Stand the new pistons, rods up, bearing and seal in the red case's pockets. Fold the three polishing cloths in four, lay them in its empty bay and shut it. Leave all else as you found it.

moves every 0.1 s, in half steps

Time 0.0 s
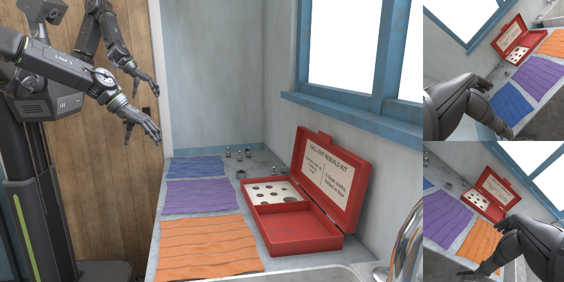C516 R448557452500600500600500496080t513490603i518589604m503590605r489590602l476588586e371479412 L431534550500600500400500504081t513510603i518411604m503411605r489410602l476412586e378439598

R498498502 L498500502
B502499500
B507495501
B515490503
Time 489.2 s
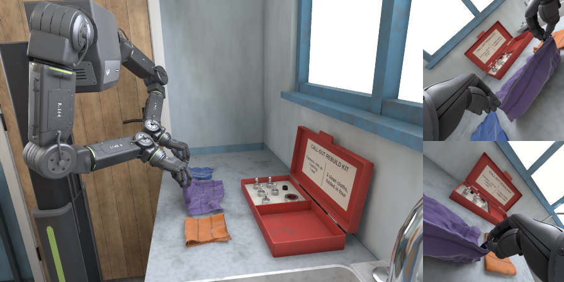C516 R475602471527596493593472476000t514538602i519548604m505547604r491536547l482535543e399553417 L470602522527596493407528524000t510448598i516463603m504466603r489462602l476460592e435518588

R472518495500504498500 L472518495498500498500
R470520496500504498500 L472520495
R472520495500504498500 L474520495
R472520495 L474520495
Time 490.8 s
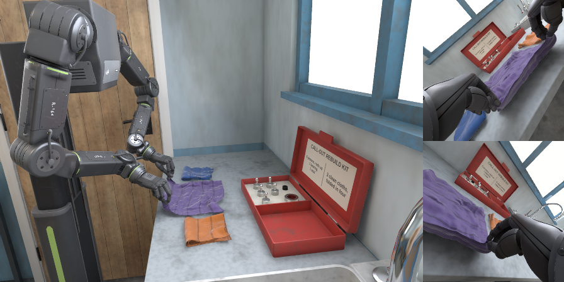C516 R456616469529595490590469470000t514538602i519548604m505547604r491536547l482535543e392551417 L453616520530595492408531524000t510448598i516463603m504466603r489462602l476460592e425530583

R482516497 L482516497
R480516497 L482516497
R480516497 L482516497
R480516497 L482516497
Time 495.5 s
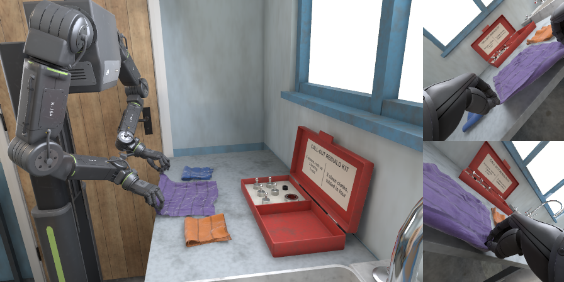C516 R450621468529595490590469470000t514538602i519548604m505547604r491536547l482535543e390551418 L444612524531595497406531510000t511452597i517461601m503458596r490437602l477435592e413529586

Lt500561504
Li497447500
Lt499562504
Lt499561505i497446501
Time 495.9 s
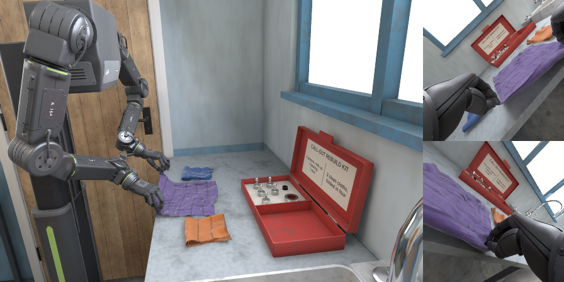C516 R450621468529595490590469470000t514538602i519548604m505547604r491536547l482535543e390551418 L444611524531595497406531510000t512452597i517461600m503458596r490437602l477435592e413529586

Lt498562504
L500500498t497561504
hold
hold
Lt497562504
Lt498561504
Lt498562504i498446501
Lt497561504
Lt497562504
Lt497561504
Lt497562503i498446500
Lt497561504
Lt498562503
Lt497560504
Lt497562504i497446501
Lt497561504
Lt496561504
Li497446500
hold
hold
hold
hold
hold
hold
hold
hold
hold
Li496446500
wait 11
Li497446500
hold
hold
hold
hold
L502502498t496557505i497452503m499487507r500506500l500505500
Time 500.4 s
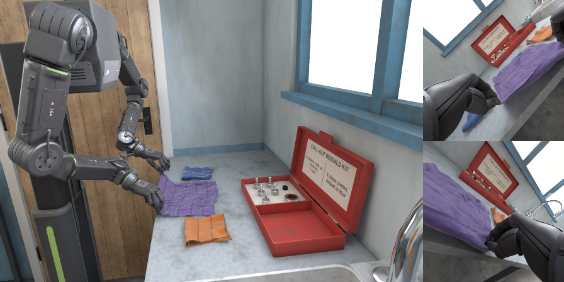C516 R450621468529595490590469470000t514538602i519548604m505547604r491536547l482535543e390551418 L444612524531595497406531511000t511452597i517461601m503458596r490437602l477435592e413529586

L502506498t496560504i497447501m499486507r500500501l499500500
L504508498t500567501i497442498m500477508r500493500l500494500
L504508498t499572499i496436495m498473507r500486500l500486500
L504508498t500574499i496433494m499467508r500484500l500485498
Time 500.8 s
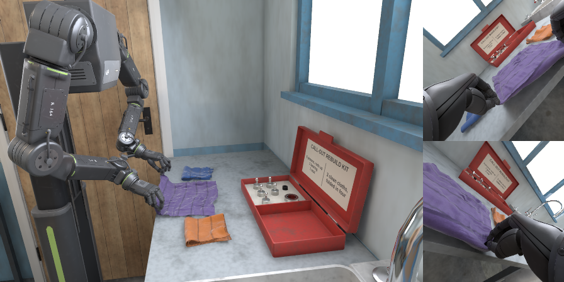C516 R450621468529595490590469470000t514538602i519548604m505547604r491536547l482535543e390551418 L445613524531595497406531511000t511452597i517461601m503457596r490432602l477430592e413530586

L504510498t501578495i495432493m499465509r500485500l500486496
L502510498t500583490i495429488m500466508r500484500l500490495
L502510496t503518494i502489496m501480501l500493496
L502510496t502489506i502509506l500495497
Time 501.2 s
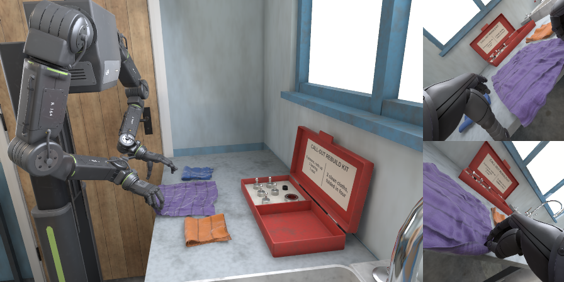C516 R450621468529595490590469470000t514538602i519548604m505547604r491536547l482535543e390551418 L446615524531595497406531510081t511526595i513393594m502417606r489412603l477417588e414531585

L504510496t501485507i504516509
L504508496t501491504i503512506
L504508496t500495502
L504508496
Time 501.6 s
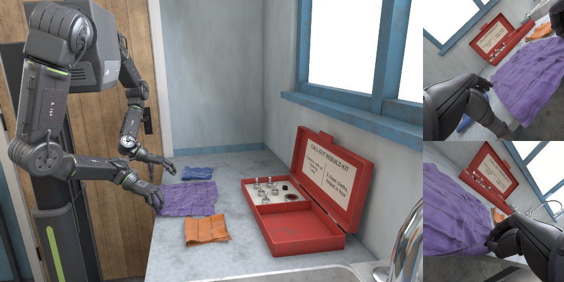C516 R450621468529595490590469470000t514538602i519548604m505547604r491536547l482535543e390551418 L446616524531595497406531511081t513512603i517412604m503411606r489410603l477415587e414532584

L502510498l499497498
hold
hold
L500500498
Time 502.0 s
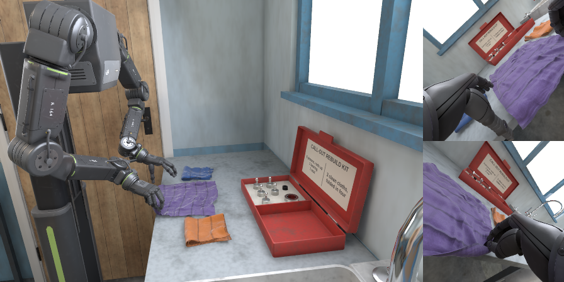C516 R450621468529595490590469470000t514538602i519548604m505547604r491536547l482535543e390551418 L446618523531595497406531511081t513511603i518412605m503411606r489410603l477415587e414533583

hold
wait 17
R502496496510496497500
R502492494522492497500
R504488492532490496500
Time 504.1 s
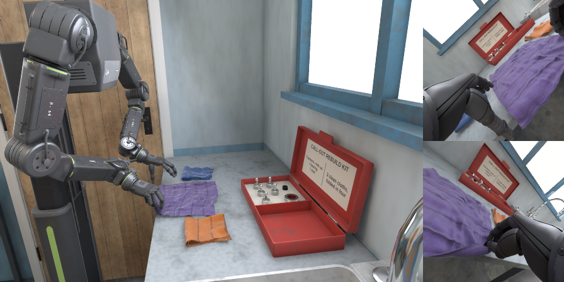C516 R450621468531595497591470470000t514538602i519548604m505547604r491536547l482535543e390551415 L447618523531595497406531511081t513511603i518412605m503411606r489410603l477415587e414533583

R503488490534488496500
R505486490536488494500
R505488490536488494500
R506488492536488496500
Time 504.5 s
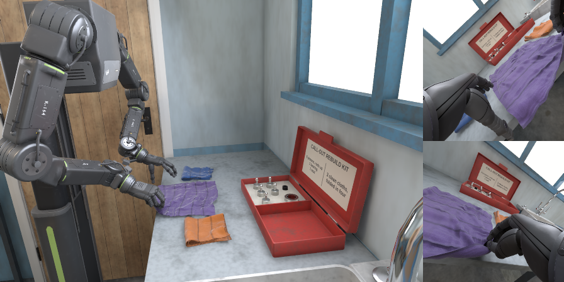C516 R451618467533592519592473471000t514538602i519548604m505547604r491536547l482535543e391549405 L446618523531595497406531511081t513511603i518412605m503411606r489410603l477415587e414533583

R506488492536486496500
R506488492536486496500
R506488492536488494500
R506488492536488494500
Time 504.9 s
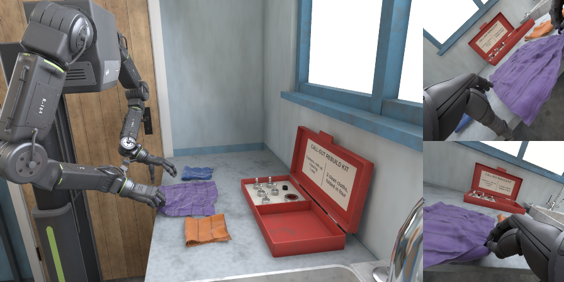C516 R452616467533585541593477473000t514538602i519548604m505547604r491536547l482535543e393547396 L447618523531595497406531511081t513511603i518412605m503411606r489410603l477415587e414533583

R506488492536488494500
R506490492534488496500
R504490494532488496500
hold
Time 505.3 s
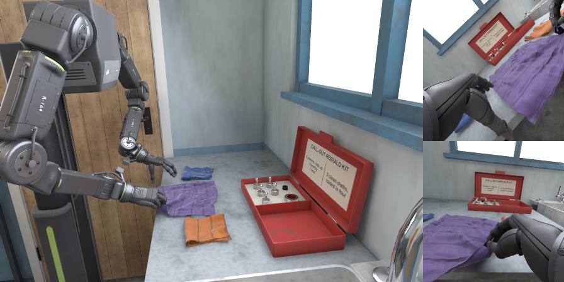C516 R453614466532575558594479475000t514538602i519548604m505547604r491536547l482535543e397545389 L447618523531595497406531511081t513511603i518412605m503411606r489410603l477415587e414533583

R502496498
R500498498504498500500
hold
hold
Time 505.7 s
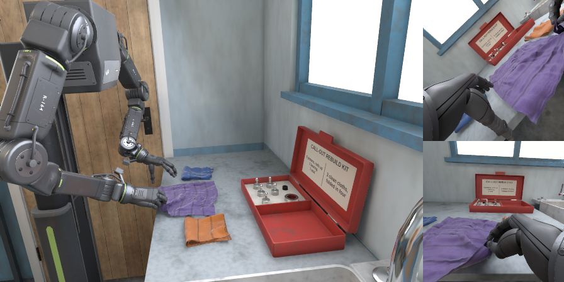C516 R453614466531573561595480476000t514538602i519548604m505547604r491536547l482535543e398545387 L447618523531595497406531511081t513511603i518412605m503411606r489410603l477415587e414533583

R500500500
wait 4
R502500500
hold
hold
R500500500
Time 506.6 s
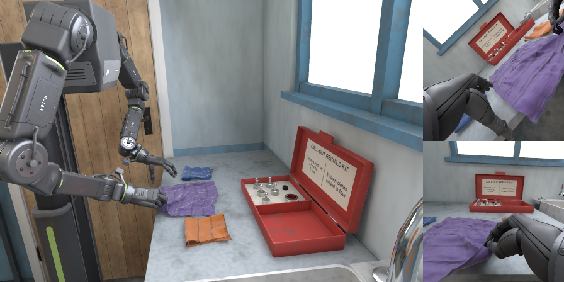C516 R454614467531573561595480476000t514538602i519548604m505547604r491536547l482535543e398545388 L447618523531595497406531511081t513511603i518412605m503411606r489410603l477415587e414533583

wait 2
Rt500510496i499494498m499495498r500500501
Rt499499500i500500499m500501500r500499503l500500502
Rt499487502i501507501m500508501r500498507l500499503
Rt499483503i501509501m501511501r500499505l500499504
Rt499485502i500508501
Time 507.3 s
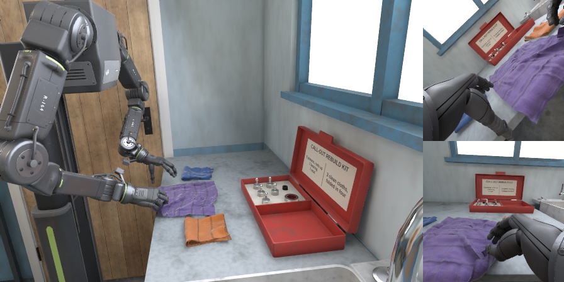C516 R454614467531573561595480476013t513528604i520554605m505554605r492534553l482534546e398545388 L447618523531595497406531511081t513511603i518412605m503411606r489410603l477415587e414533583

Ri500504500r500500502
Rt500497500l500500501
Rl500500501
Rr500500501l500500501
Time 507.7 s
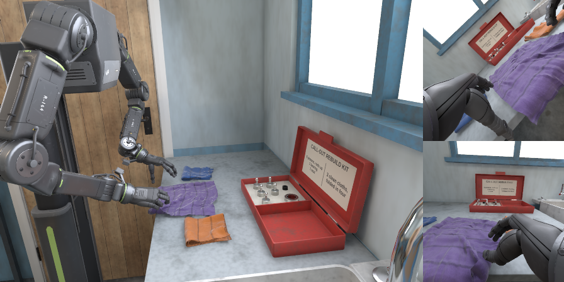C516 R454614467531573561595480476025t513520604i520558605m506558605r492534554l481534548e398545388 L447618523531595497406531511081t513511603i518412605m503411606r489410603l477415587e414533583

hold
Rl501500501
hold
hold
Rl500499501
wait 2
Ri500502500
Rt500493501i500509502m500505501r500500503l500500501
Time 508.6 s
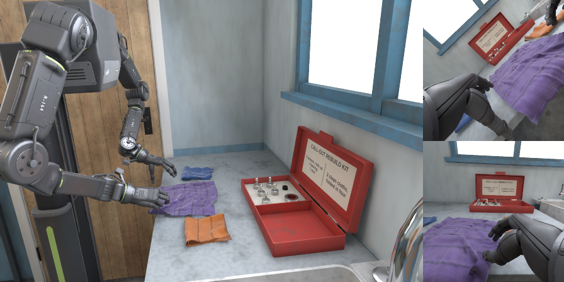C516 R454614467531573561595480476026t513520604i520558605m506558605r492534555l482533550e398545388 L447618523531595497406531511081t513511603i518412605m503411606r489410603l477415587e414533583

Rt500482502i499518502m499515502r499501521l501498512
Rt500475500i498525499m498520502r498522543l499508532
Rt500477497m498521500r498547541l495536538
Ri499512497m499517498r499548523l493554522
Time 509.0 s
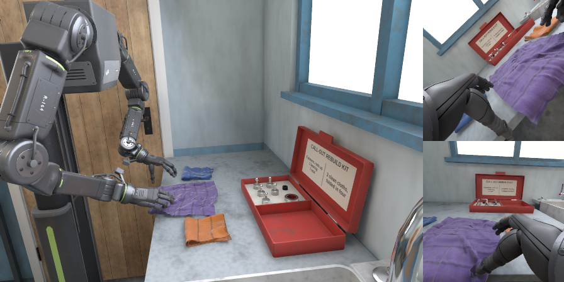C516 R454614467531573561595480476077t513493604i518585605m504582607r490566603l479554590e398545388 L447618523531595497406531511081t513511603i518412605m503411606r489410603l477415587e414533583

Rr500531504l496542504
Rr500516498l500520495
Rl500508496
hold
